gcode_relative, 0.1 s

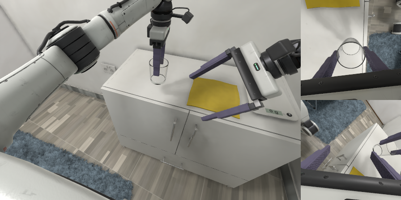R 469 -10 914, -3 66 -75, 80 46 37, 128. L 619 170 881, 0 0 -100, -99 -11 0, 79. Camera 145 28 1206, 64 24 -73, 35 -94 0

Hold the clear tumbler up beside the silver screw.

T1 G91 G1 X9.3 Y1.9 Z-4.0 A3.6 B2.1 C-4.7 S128.0
T2 G91 G1 X-2.1 Y-12.1 Z0.2 A0.0 B0.2 C-0.7 S69.1
